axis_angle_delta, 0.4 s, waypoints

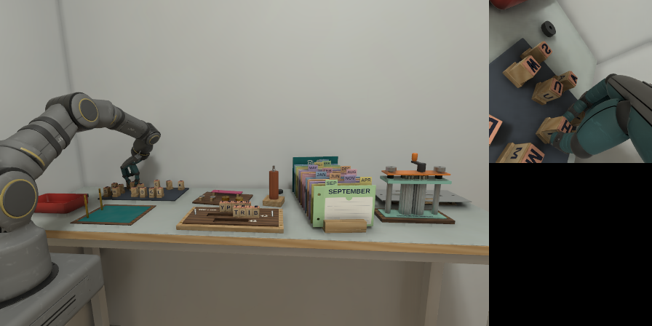R 623 77 41, 18 -3 -98, 16 99 0, 6, tips 13 25 104, 13 52 105, 5 37 55. Base. Camera -308 -474 292, 98 12 -18, 12 -99 -2

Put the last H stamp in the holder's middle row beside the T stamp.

position: -2.3 -3.9 4.2; rotation: -0.02 -0.01 -1.00 5.3; gripper: 0.0; thumb: 0.1 0.6 -0.2; index: 0.1 -0.5 -0.1; middle: 0.0 0.0 -0.1
base: 0.0 0.0 0.0
